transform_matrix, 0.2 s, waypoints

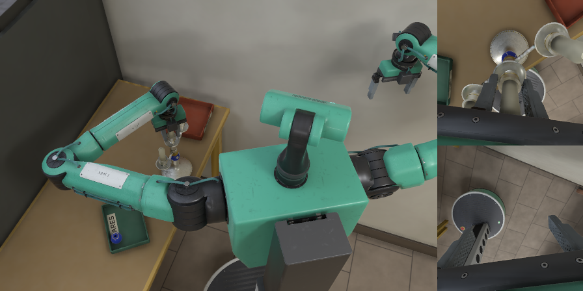R 354 -415 1231, 0 0 -100, 0 -100 0, 110. L 474 274 1020, 1 0 -100, 24 -97 1, 36. Base. Camera -460 257 2207, 58 -9 -81, -17 -98 -1
right matrix: 1.000 0.000 -0.001 0.354 0.000 -1.000 0.001 -0.415 -0.001 -0.001 -1.000 1.231; gripper: 0.110
left matrix: 0.971 0.238 0.008 0.474 0.238 -0.971 -0.004 0.274 0.007 0.005 -1.000 1.020; gripper: 0.036
base: 0.000 0.000 0.000

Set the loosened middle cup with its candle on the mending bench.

right matrix: 1.000 0.000 0.000 0.354 0.000 -1.000 0.001 -0.415 0.000 -0.001 -1.000 1.231
left matrix: 0.973 -0.230 0.007 0.474 -0.230 -0.973 -0.010 0.274 0.009 0.008 -1.000 1.019
